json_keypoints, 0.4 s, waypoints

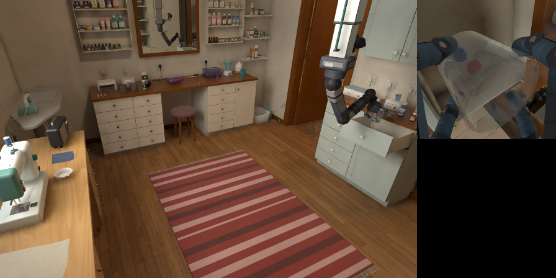R 470 -231 230, 53 -26 -81, 20 -89 42, 83, tips 0 -51 146, 47 -1 146, 0 47 146, -50 -1 146. Base. Camera -1837 -629 1036, 62 63 -47, 71 -70 0
{"arm": {"points": [406.9, -199.9, 327.3, 459.5, -185.4, 208.7, 480.6, -276.3, 251.3], "thumb": [0.0, -51.3, 146.3], "index": [47.3, -0.5, 146.3], "middle": [-0.4, 47.3, 146.1], "ring": [-49.9, -0.8, 146.4]}, "base": [0.0, 0.0, 0.000]}

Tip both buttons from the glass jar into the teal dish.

{"arm": {"points": [406.6, -199.8, 327.6, 460.7, -191.8, 212.1, 478.8, -269.8, 248.7], "thumb": [0.0, -35.3, 143.6], "index": [22.3, 1.3, 140.3], "middle": [-0.2, 23.5, 141.0], "ring": [-23.4, -0.2, 140.1]}, "base": [-51.8, 29.1, -0.032]}
